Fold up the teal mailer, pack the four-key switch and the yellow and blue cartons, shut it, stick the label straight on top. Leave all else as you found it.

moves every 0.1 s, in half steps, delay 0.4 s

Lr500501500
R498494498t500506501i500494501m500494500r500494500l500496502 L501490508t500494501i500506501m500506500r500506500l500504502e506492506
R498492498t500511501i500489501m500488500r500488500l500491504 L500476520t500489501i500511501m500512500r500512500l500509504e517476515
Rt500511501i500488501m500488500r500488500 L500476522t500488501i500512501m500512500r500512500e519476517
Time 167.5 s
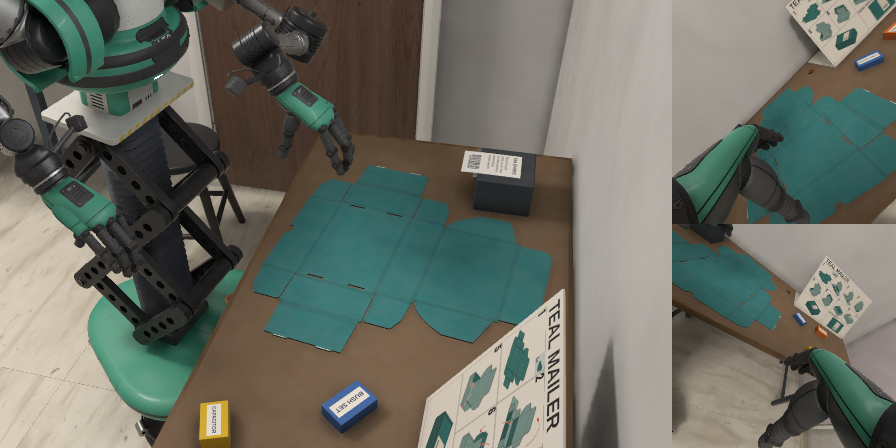C539 R405683458501600500591499458096t515488623i521606624m504606625r487607622l472604602e334571492 L486674508500600500410500543096t515512623i521394624m504394625r487393622l472396602e478655598

Rt500512500i500488500m500488500r500488500 Lt500487500i500512500m500512500r500512500
Rt500512500i500489500m500488500r500488500l501495503 Lt500488500i500511500m500512500r500512500l501505503
Rt500512500i500489500m500488500r500488500l501491503 L500496498t500488500i500511500m500512500r500512500l501509503
Rt500513500i500489500m500488500r500488500l501486503 Lt500487500i500511500m500512500r500512500l500514503
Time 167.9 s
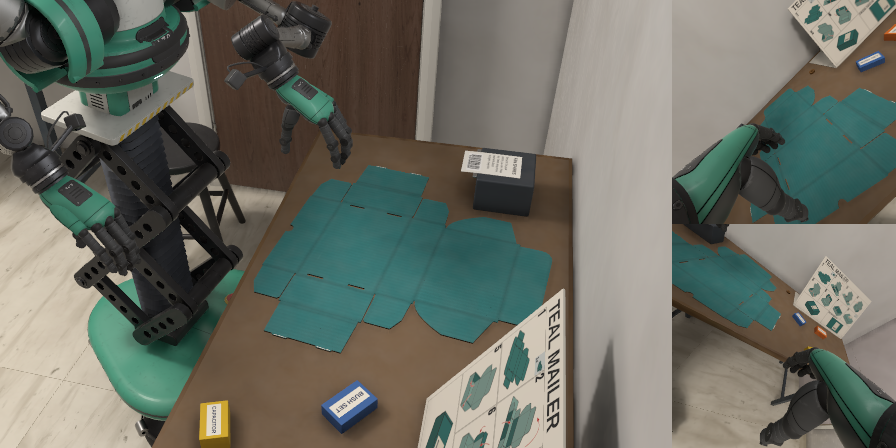C539 R405682458501600500591499458083t515498624i521595626m504596625r488596622l472597606e334570493 L486671511500600500410500543082t515502624i521405626m504404625r488404622l472403606e480652600

Rt500506500i500494500m500493500r500494500l500488501 Lt500489500i500511500m500512500r500512500l500516501
Rt500509499i500496499m500498499r500495500l500492500 Lt500490500i500512500m500512500r500511500l500512500
Rt500499500i500497500m500498500l499500500 Lt500492500i500506500m500505500r500505500l500509500
Rt500503500i500496500m500496500r500496500l500497500 Lt500498500i500505500m500504500r500504500l500505500
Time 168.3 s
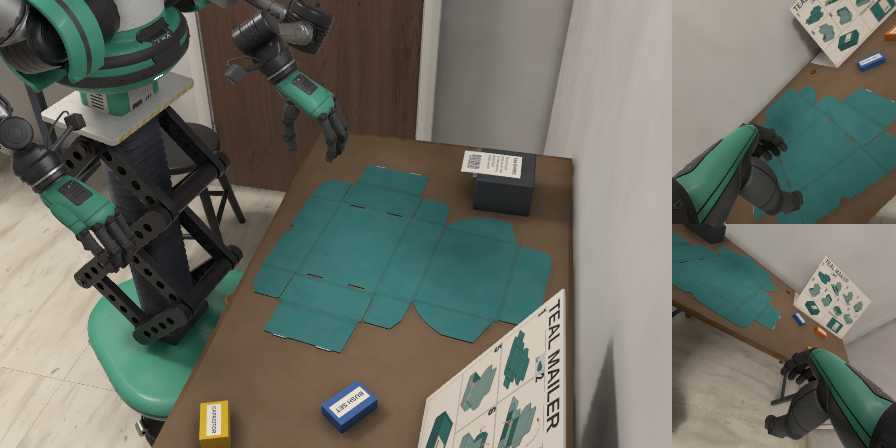C539 R405682458500600500591499458054t515512624i521581626m504581625r488581622l473587609e335570493 L486670511500600500410500543054t515487624i521419626m504419625r488419622l473413609e481651600

Rt500507499i500496500m500497500 Lt500497500
Rt502522496i500489498m500494499 Lt500498499i500504499
Rt500502500i500498500m500499500 Lt500499500i500501500 B500499501
Rt500494501i500502500 Lt500499500 B504493507
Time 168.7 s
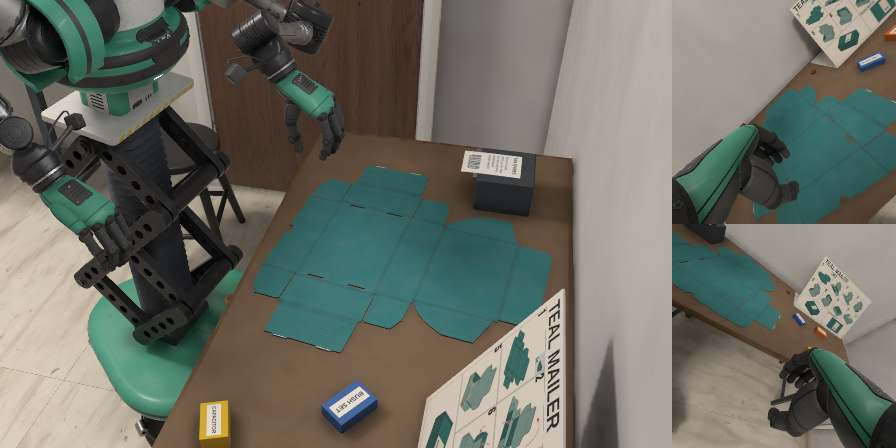C539 R405682458500600500591499458045t515517624i521576625m504577625r488576622l472580609e335570493 L486670511500600500410500543033t515477624i521429626m504429625r488428622l472427609e481651600

R500500500i500506501 Li500499500 B511481517
Li500499500 B519468528
B526458537
B529453543
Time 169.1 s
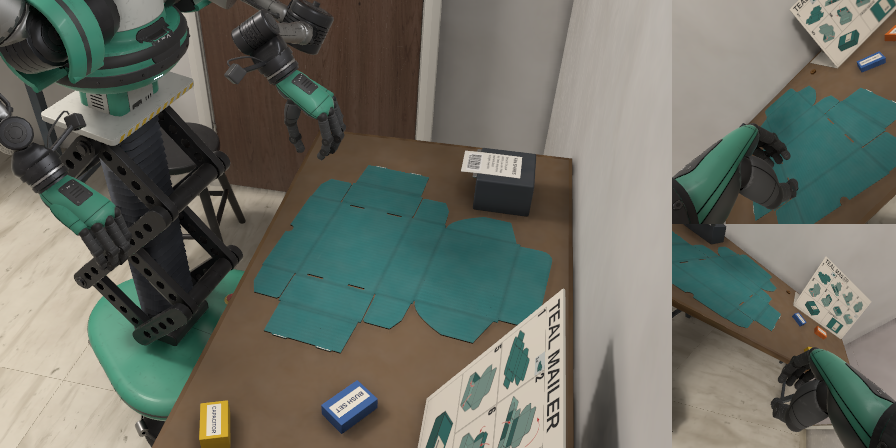C539 R406681458501600499591499458033t515525624i521571625m504574625r488575622l473577609e335570491 L486670512500600500409500542030t515476624i521432625m504430625r488430622l472428609e480651600

B529452544
B527456540
B523464533
B515475523
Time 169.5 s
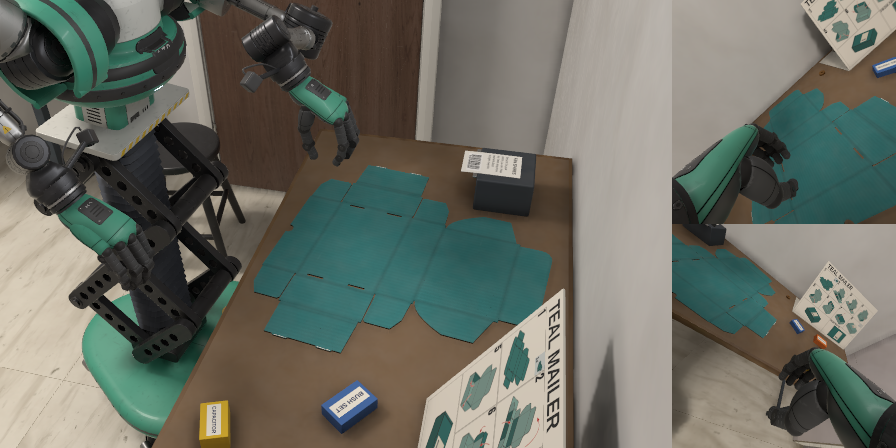C539 R421682440501600500595499468040t515519624i521574625m504574625r488575622l473577609e347570468 L495670502500600500405500532030t515475624i521431625m504430625r488430622l472428609e480651590

B507488512
hold
hold
hold
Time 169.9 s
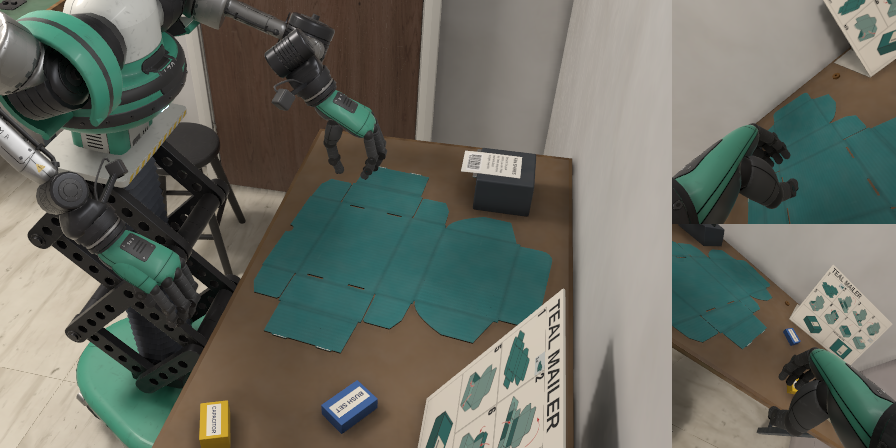C539 R437682426500600500597500477040t515519624i521574625m504574625r488575622l473577609e361570446 L506671495500600500403499523030t515475624i521431625m504430625r488430622l472428609e481651582

hold
hold
hold
hold
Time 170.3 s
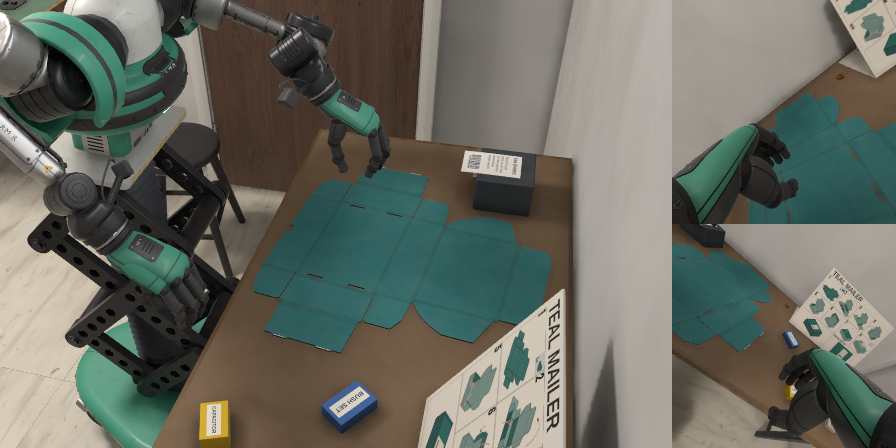C539 R438681427501600499598499478040t515519624i521574625m504574625r488575622l473577609e362570445 L505670496500600500402500522030t515475624i521431625m504430625r488430622l472428609e481651581

hold
hold
hold
Lt500503501i500495501m500503498r500501500
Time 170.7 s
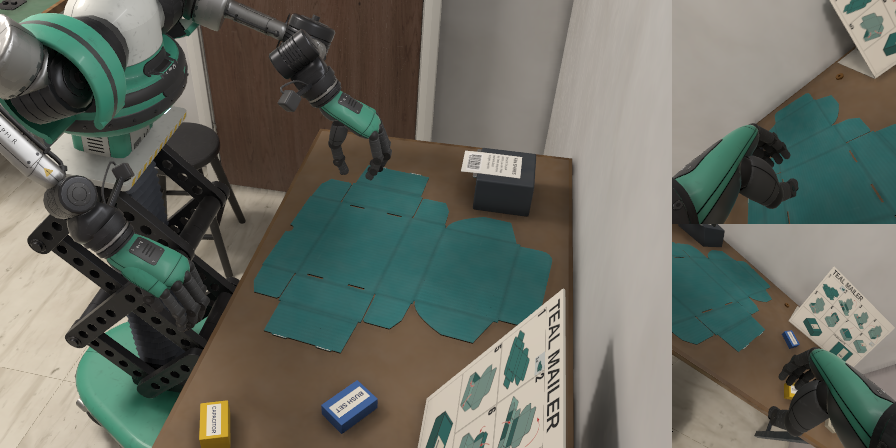C539 R438682426501600500598499478040t515519624i521574625m504574625r488575622l473577609e362570445 L506670495500600500403500522030t515475624i521431625m504430625r488430622l472428609e481651581

Lt499514502i498484502m500516488r500510495l501505499
Lt500526501i496475501m501526469r501524479l505522490
Lt501529498i495471497m502522459r502529459l507533471
Lt501524497i496479496m501508467r503518454l505526456
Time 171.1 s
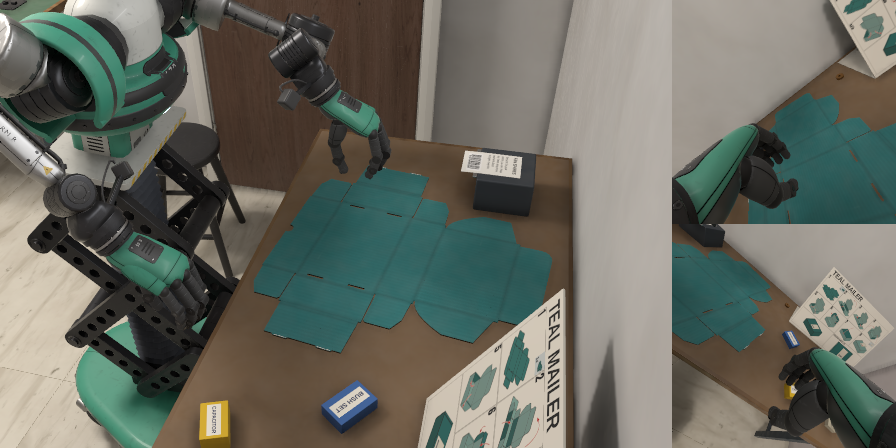C539 R438682426501600500598499478040t515519624i521574625m504574625r488575622l473577609e362570445 L506670495500600500403500522031t515476625i521430626m504431625r488430622l472428609e481651581

Lt500514497m501501479r501506470l502510463
Lr500500488
Ll500499494
Lr500500498
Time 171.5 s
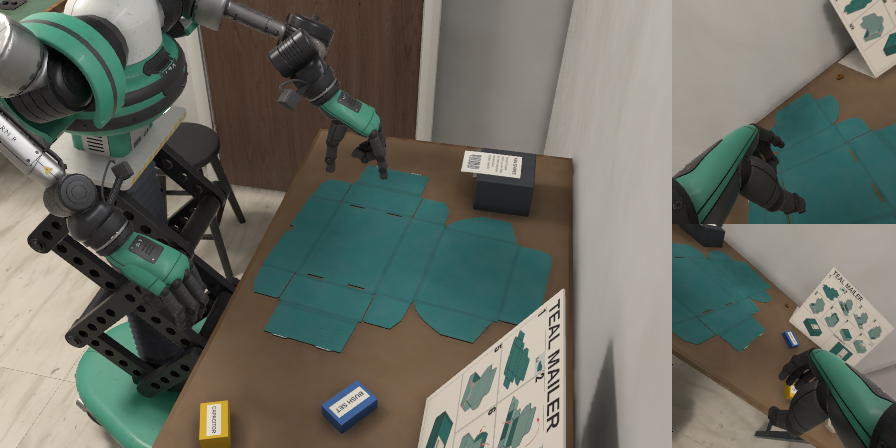C539 R438682426501600500598499478040t515519624i521574625m504574625r488575622l473577609e362570445 L506670495500600500402500522064t516506624i516398625m506457584r490461582l479461581e481651581

Lr500500498l500500498
Lr500500498l500500499
Lr500500498
hold
Rt500499501i500502501m500499500 Lr500499499
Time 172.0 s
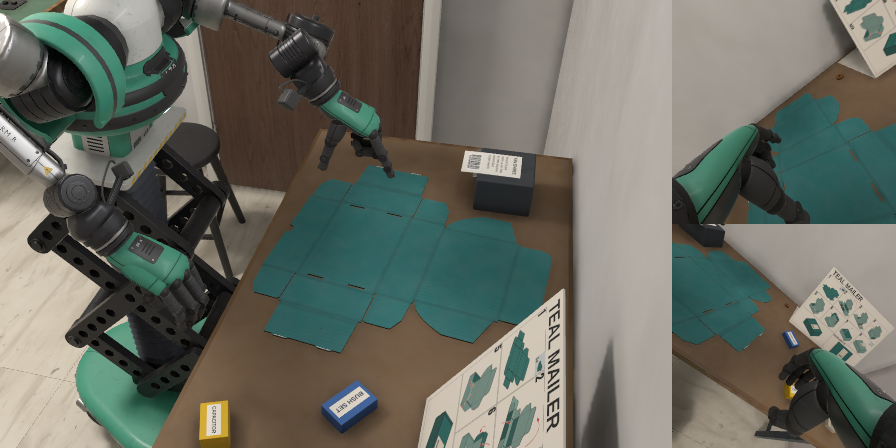C539 R438682426501600500598499478040t515519624i521574625m504574625r488575622l473577609e362570445 L506670495500600500403500522072t515512623i515394624m506457575r490461568l479461560e481651581

Rt500492502i499510502m500489494r500494498l500498500 Lr500499499
Rt500481501i497521501m501475477r501477485l503483495
Rt500474499i495525498m502471458r502467465l506468481
Rt500477497i495521496m501481461r502474451l506465460
Rt500486497i498511497m501494477r501489461l502480459
Ri499504498m501498491l501495472
Ri500501500m500500495r500500495l500501489
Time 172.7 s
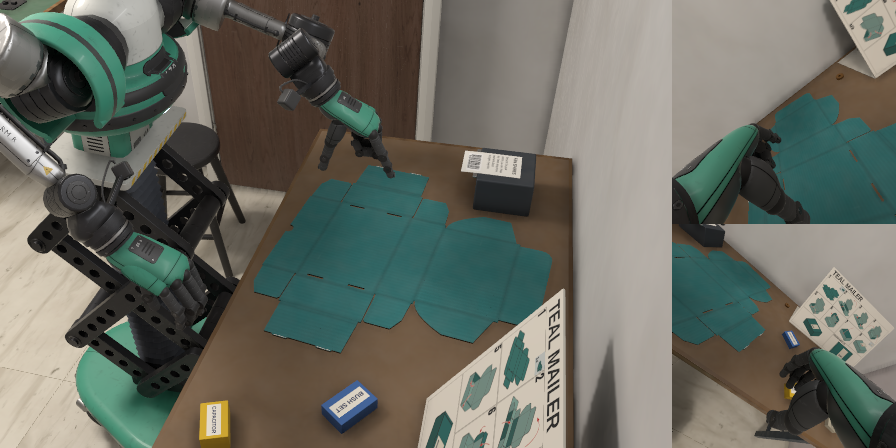C539 R438682426501600500598499478051t515507626i519590627m505555610r488559613l475566607e362570445 L506670495500600500403500522072t515512623i515394624m506457575r490460566l479461560e481651581

Rt500499500m500501496r500500498l501500496
Rl501500498
hold
hold
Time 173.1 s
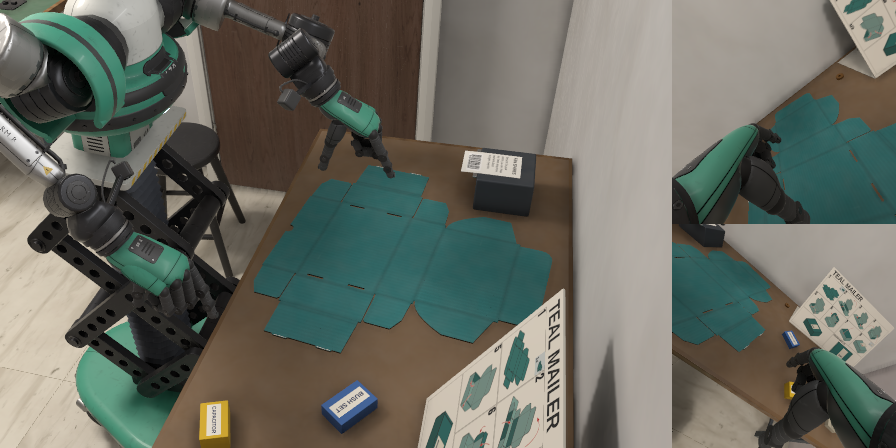C539 R438682426501600500598499478070t515488623i516605624m506542578r490540567l478539563e362570445 L506670495500600500403500522072t515512623i515394624m506457575r490460566l479461560e481651581

L500498502500502500500t500497501i500504501
L503496516500516500500t500489502i500511502e511484533
L504494532500530500500t500485501i500516500e515480561
L507492540500538500500t500486499i500514495e509490569
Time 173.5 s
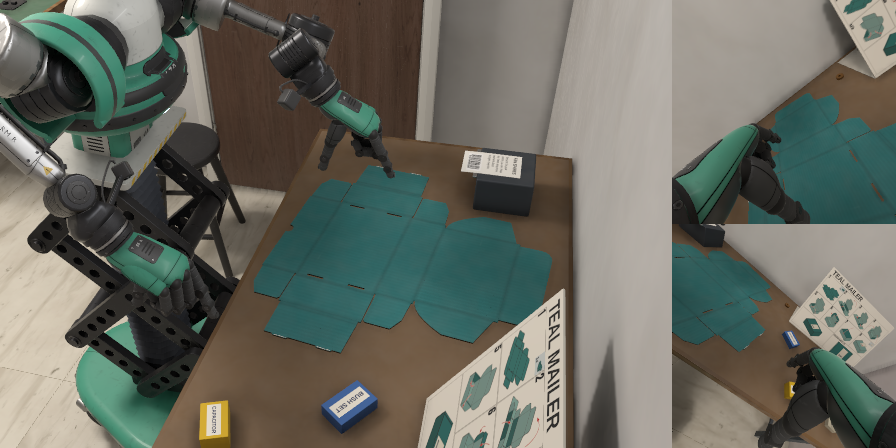C539 R438682426501600500598499478072t515488623i516606624m506544575r490540566l479539560e362570445 L506670495500600500403500522072t515512623i515394624m506457575r490460566l479461560e481651581

L507492540500540500500t500490494i500512489e503500566
L507492538500540502500t500492491i500505492
L507492538500538502500t500497494i500503493e492510557
L507492538500538500500t500497494e490512553
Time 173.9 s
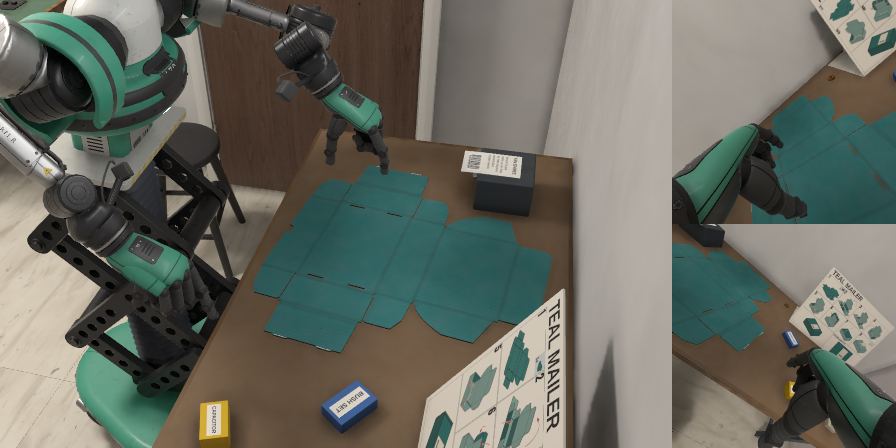C539 R438682426501600500598499478072t515488623i516606624m506544575r490540566l479539560e362570445 L507669501500600500408500540049t515498624i515411624m506457575r490460566l479461560e483649591

L507494538500538500500t500498499i500502500
L507492538500538502500t500493498i500506500m500500498r500500498l500500498
L507492538500538502500t500499500i500501500m500500499r500500499l501500500
L507492538498540500500t500496499i500504498m500500499r500500499l500500499
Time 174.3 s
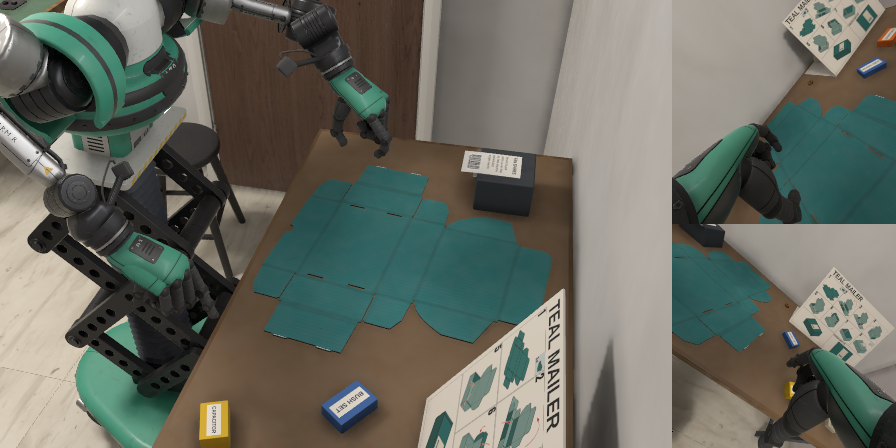C539 R438682426501600500598499478072t515488623i516606624m506544575r490540566l479539560e362570445 L508667509500600500424500565039t516491616i515418614m506457575r490460566l479461560e482650604

L507492538498540500500t500494499i501505498m500500497r500500497l500500498
L507492538500538500500t500492499i501507498l501500497
L507492536500536502500t500503497i500495500m500500502r500500502l500500501
L504496522500522502500r500500502l500500502
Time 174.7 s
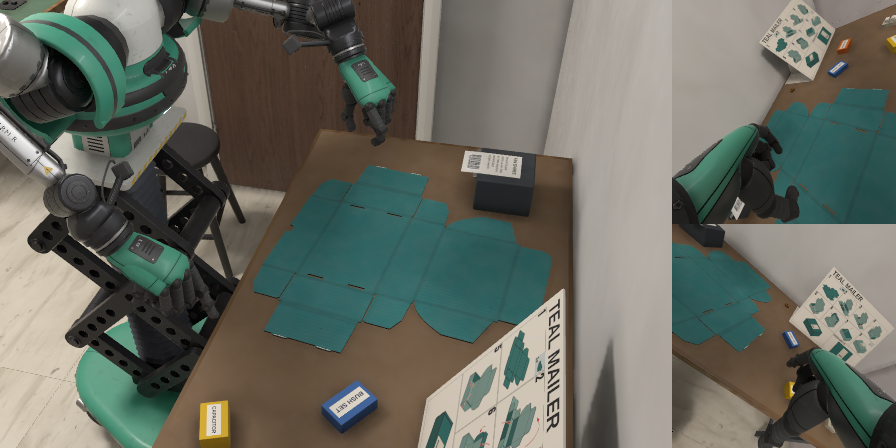C539 R438682426501600500598499478072t515488623i516606624m506544575r490540566l479539560e362570445 L509666517500600500446500584033t515487615i515421613m506457573r490460565l479461559e480650614

L501498508500508500500i499493501r500500502
Lr500500501l500500501
hold
hold
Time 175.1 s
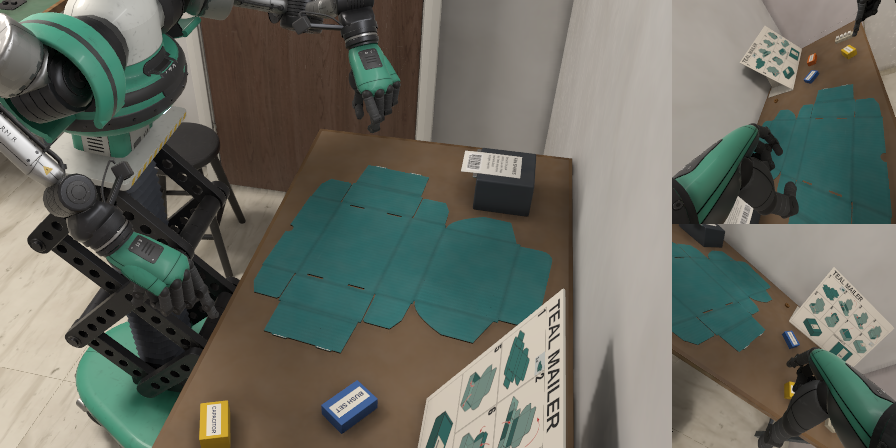C539 R438682426501600500598499478072t515488623i516606624m506544575r490540566l479539560e362570445 L511664524500600500467500594031t515485612i516421612m506457574r490460565l479461559e478650619

R502500500
R506500496500502498500
R513502489500504496500
R521506484500508496500
R527506480500510494500
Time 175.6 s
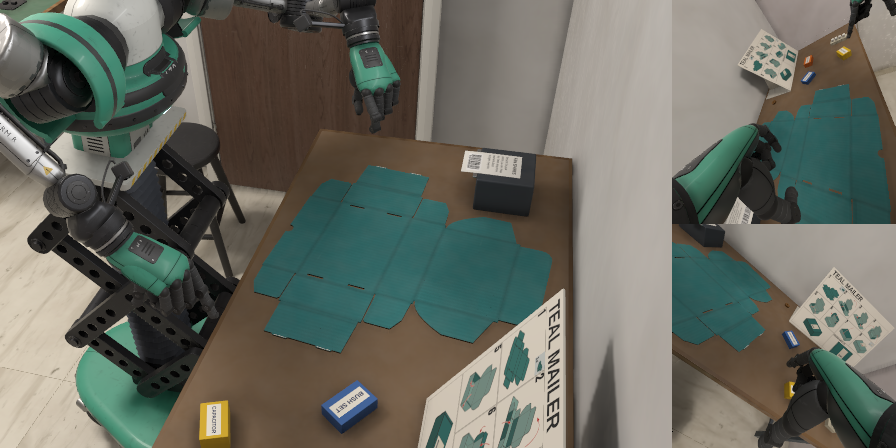C539 R438682426501600500598499478072t515488623i516606624m506544575r490540566l479539560e362570445 L510664524500600500468500595035t516488611i515419613m506457575r490460566l478461559e478650619

R535508479499510492500
R542510477499512492500e480562453
R548510478499514492500e486572449
R557510480501516492500e492580448
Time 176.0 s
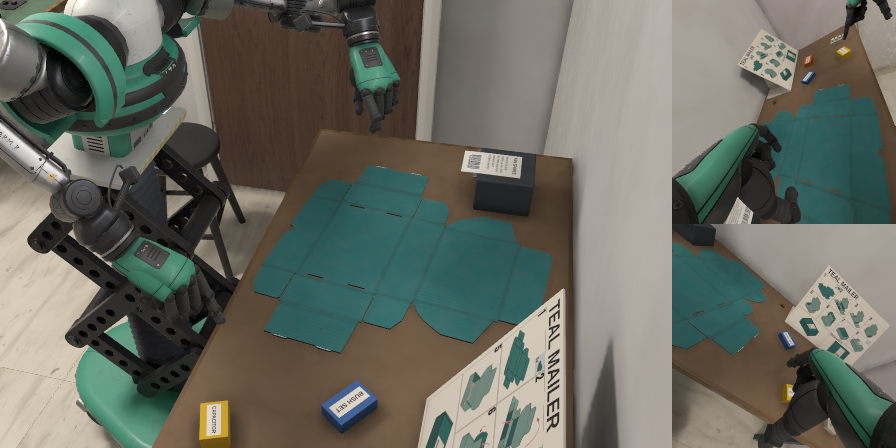C539 R442683423504600500596496473072t515488623i516606624m506544575r490540566l479539560e360576440 L510664524500600500468500595035t516488611i515419613m506457575r490460566l478461559e478650619

R565512483502516494500e504588448
R571512490504514496500e516594449
R580506500504514496500e528596450
R585502509504514496500e545594454
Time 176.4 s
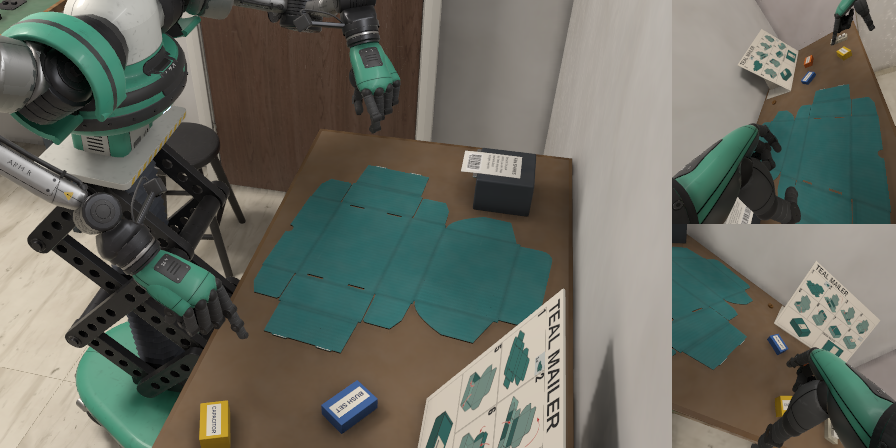C539 R453685418510600500593491463072t515488623i516606624m506544575r490540566l479539560e357590430 L510664524500600500468500595035t516488611i515419613m506457575r490460566l478461559e478649619

R590498519504512498500e559590459 L500500500
R593492529504508500500e574584466
R593484539504506502500e584574473
R590478547502504504500e591568483
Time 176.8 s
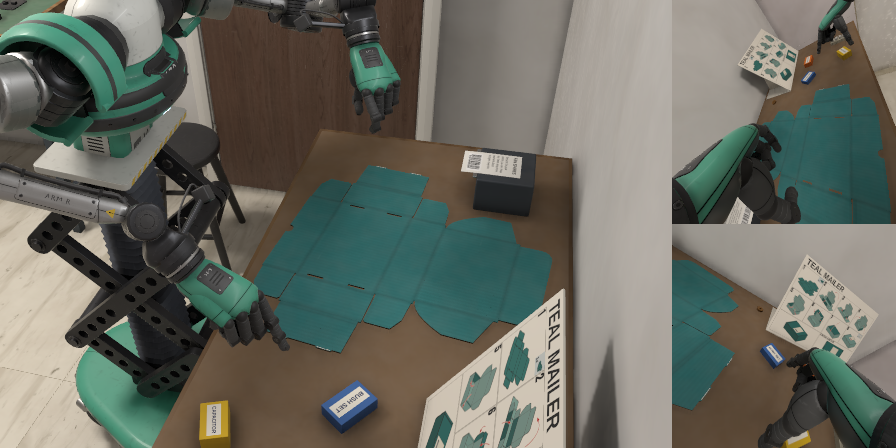C539 R470686418513599502588490453072t515488623i516606624m506544575r490540566l479539560e363610419 L511664524500600500468500595035t516488611i515419613m506457575r490460566l478461559e478649619

R585470556500502504500e596554491
R579462562500502506500e598538498
R571454565498500506500e599526506
R561456567496498506500e593520513
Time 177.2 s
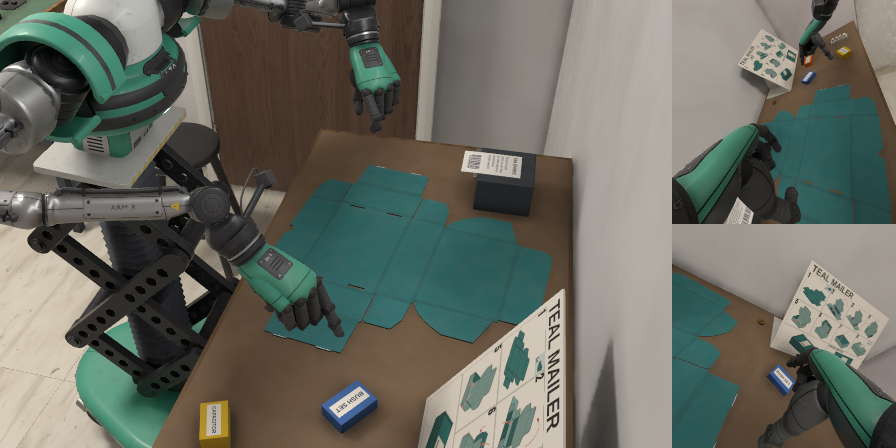C539 R489684425511599505586493449072t515488623i516606624m506544575r490540566l479539560e381626413 L511664523500600500468500595035t516488611i515419613m506457575r490460566l478461559e478649619

R553454564496498506500e588508517
R543454561496496506500e580500520
R534456556494496506500e570496521
R526460550494498504500e558494520
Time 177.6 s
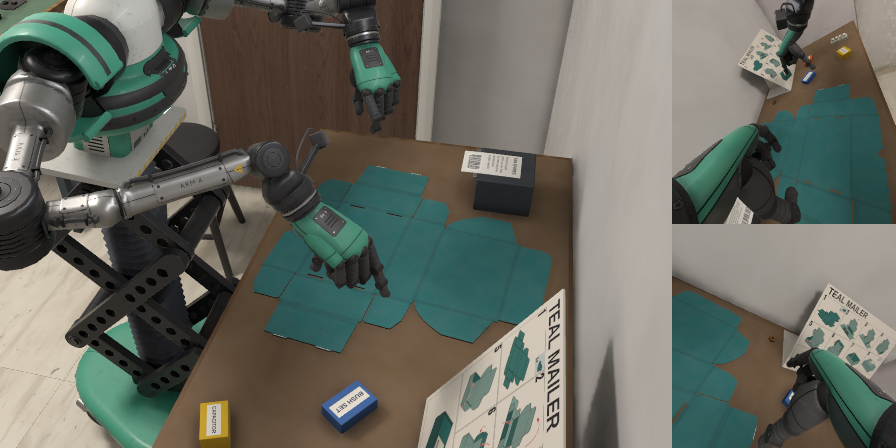C539 R504675439506600505586497449072t515488623i516606624m506544575r490540566l479539560e402633415 L511664524500600500468500595035t516488611i515419613m506457575r490460566l478461559e478649619

R519466541496498502500
R512474531496498502500
R508482519
hold
